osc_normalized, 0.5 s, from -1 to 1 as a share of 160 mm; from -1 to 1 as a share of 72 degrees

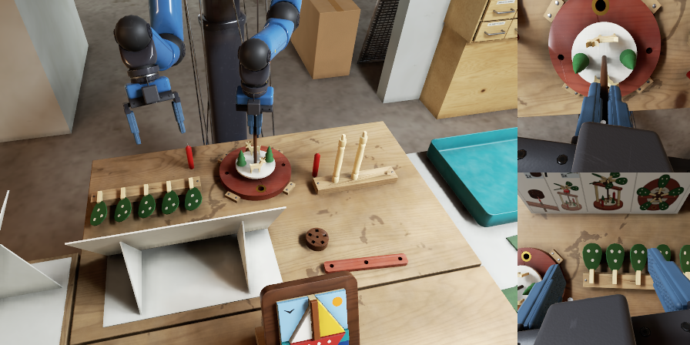R 558 -380 1139, 42 0 -91, 0 -100 0, 94. L 512 -120 1039, 0 0 -100, -44 -90 0, 9. Base. Camera 1321 -444 1735, -65 27 -71, 38 92 0

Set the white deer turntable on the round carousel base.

[0.000, 0.000, 0.000, 0.000, 0.000, 0.000, -1.00, 0.000, 0.000, -0.073, 0.000, 0.000, 0.000, 1.00, 0.000, 0.000, 0.000]
